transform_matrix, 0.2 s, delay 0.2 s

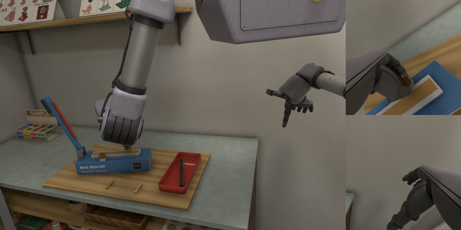R 304 -285 172, 33 -8 -94, 55 -79 26, 96, tips 15 -12 123, 26 105 124, 5 106 125, -16 106 122, -40 102 103. L 440 372 102, 0 1 -100, -95 32 1, 19, tips 16 -29 124, 22 -63 125, 5 -62 125, -12 -43 56, -28 -40 51. Base. Camera -562 318 570, 93 -14 -34, -18 -98 -9
right matrix: 0.766 0.551 0.330 0.304 0.603 -0.794 -0.076 -0.285 0.220 0.258 -0.941 0.172; gripper: 0.096; thumb: 0.015 -0.012 0.123; index: 0.026 0.105 0.124; middle: 0.005 0.106 0.125; ring: -0.016 0.106 0.122; little: -0.040 0.102 0.103
left matrix: -0.318 -0.948 -0.003 0.440 -0.948 0.318 0.007 0.372 -0.006 0.005 -1.000 0.102; gripper: 0.019; thumb: 0.016 -0.029 0.124; index: 0.022 -0.063 0.125; middle: 0.005 -0.062 0.125; ring: -0.012 -0.043 0.056; little: -0.028 -0.040 0.051
base: 0.000 0.000 0.000

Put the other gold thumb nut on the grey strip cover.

right matrix: 0.767 0.550 0.330 0.304 0.603 -0.794 -0.078 -0.285 0.219 0.259 -0.941 0.172
left matrix: -0.944 -0.329 -0.001 0.439 -0.329 0.944 0.002 0.374 0.001 0.002 -1.000 0.101; gripper: 0.004; thumb: 0.016 -0.046 0.119; index: 0.022 -0.056 0.123; middle: 0.005 -0.053 0.121; ring: -0.012 -0.043 0.055; little: -0.027 -0.040 0.051
